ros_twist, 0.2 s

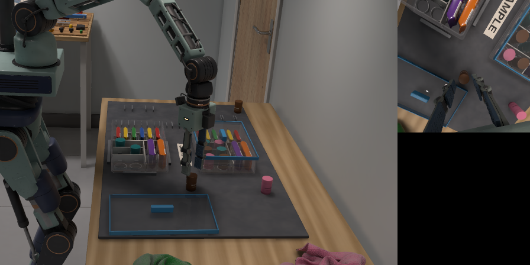R 507 -375 91, 0 -1 -100, 70 71 -1, 45. Base. Camera 298 -1783 822, 14 90 -41, 99 -12 8

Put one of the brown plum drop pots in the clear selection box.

twist: {linear: {x: 0.000, y: 0.001, z: -0.069}, angular: {x: 0.00, y: 0.00, z: 0.00}}
gripper: {position: 0.045}
cmd_vel: {linear: {x: 0.000, y: 0.000}, angular: {z: 0.00}}
